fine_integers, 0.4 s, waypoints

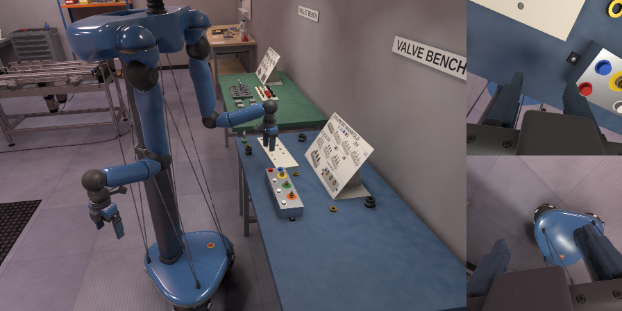R 43 -513 153, 0 0 -100, -99 12 0, 94. L 420 276 149, 0 -1 -100, 73 -69 1, 53. Base. Camera 798 -1105 959, -33 79 -52, 93 37 -3
4321,-51345,15259,20845,-23496,-44,9400,41999,27588,14911,28802,12378,-17,5252,0,0,0

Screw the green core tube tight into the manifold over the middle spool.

4333,-51344,15258,20843,-23493,-45,9400,35556,34544,13888,24905,19213,23,5252,3,-2,-3
